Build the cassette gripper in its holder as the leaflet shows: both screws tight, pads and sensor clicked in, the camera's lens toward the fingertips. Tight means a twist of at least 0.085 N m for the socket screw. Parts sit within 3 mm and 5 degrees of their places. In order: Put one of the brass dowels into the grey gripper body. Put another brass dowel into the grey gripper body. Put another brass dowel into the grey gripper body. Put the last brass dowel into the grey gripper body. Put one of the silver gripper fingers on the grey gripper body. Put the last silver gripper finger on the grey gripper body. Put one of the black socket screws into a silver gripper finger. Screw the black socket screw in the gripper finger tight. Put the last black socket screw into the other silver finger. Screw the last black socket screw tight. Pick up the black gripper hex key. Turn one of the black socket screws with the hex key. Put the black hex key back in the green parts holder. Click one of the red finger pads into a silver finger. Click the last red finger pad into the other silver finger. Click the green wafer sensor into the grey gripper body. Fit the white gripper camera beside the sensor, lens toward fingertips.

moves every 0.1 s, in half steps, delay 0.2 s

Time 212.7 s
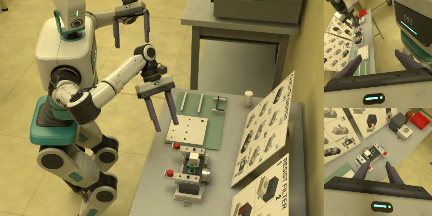C540 R499761531528582449412500452060e435716507 L463748647505563423407532520128e451765744

hold
hold
hold
hold
hold
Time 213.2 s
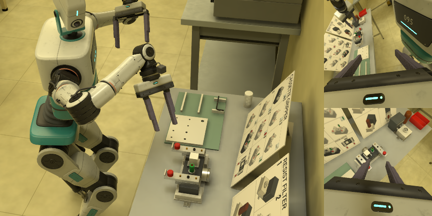C540 R499761531527582449412500452060e435716507 L463748647505563423407532520128e451765744

hold
hold
hold
hold
hold
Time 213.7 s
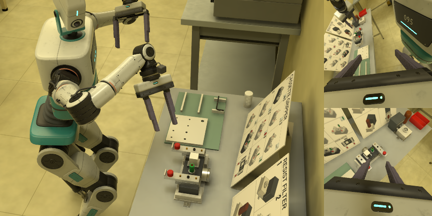C540 R499761531527582449412500452060e435716507 L463748647505563423407532520128e451765744

done
